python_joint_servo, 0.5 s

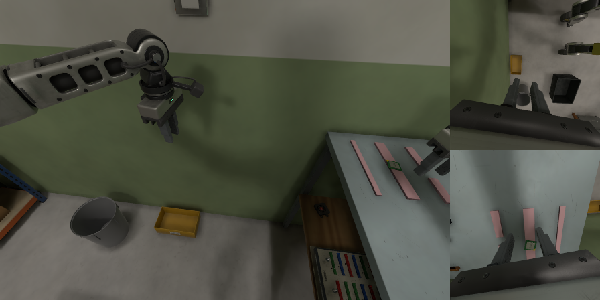R joints -47 106 24 81 -75 69 -2, 395 -537 931, -1 0 -100, 0 100 0, 46. L joints 85 30 -83 85 -95 93 -54, 500 130 978, 1 -1 -100, -95 32 -1, 24. Torso joints 437. Base. Camera 120 -2 1310, 69 -2 -72, -3 -100 0
right.servo_j([-0.816, 1.847, 0.423, 1.417, -1.309, 1.209, -0.038])
right.gripper.move(0.046)
left.servo_j([1.477, 0.528, -1.448, 1.492, -1.661, 1.629, -0.945])
left.gripper.move(0.024)
torso.move(0.437)
base.move(0.000, 0.000, 0.000)

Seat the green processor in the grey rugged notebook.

right.servo_j([-1.059, 2.103, 0.395, 1.187, -0.999, 1.040, 0.226])
left.servo_j([1.479, 0.528, -1.446, 1.492, -1.658, 1.632, -0.946])
torso.move(0.435)
